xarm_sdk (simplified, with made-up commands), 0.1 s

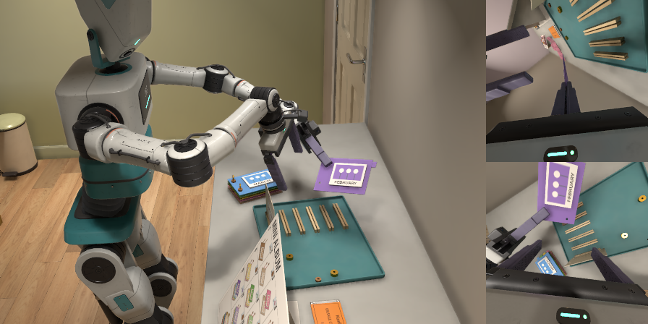R 537 -126 1014, 27 27 -92, -43 -83 -37, 128. L 651 -83 994, 33 -91 -25, 39 37 -84, 1. Base. Camera 387 -1418 1761, 1 87 -49, 100 -5 -6
right.set_servo_cartesian([537.0, -125.5, 1014.3, -158.2, -6.1, -29.8])
right.set_gripper_position(849)
left.set_servo_cartesian([651.2, -82.8, 993.6, -106.3, 28.7, -168.2])
left.set_gripper_position(9)
base.move(0.0, 0.0, 0.0)

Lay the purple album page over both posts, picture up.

right.set_servo_cartesian([588.6, -144.0, 1023.9, -154.4, -7.4, -30.2])
left.set_servo_cartesian([651.2, -82.7, 988.5, -105.7, 27.9, -167.4])
left.set_gripper_position(3)
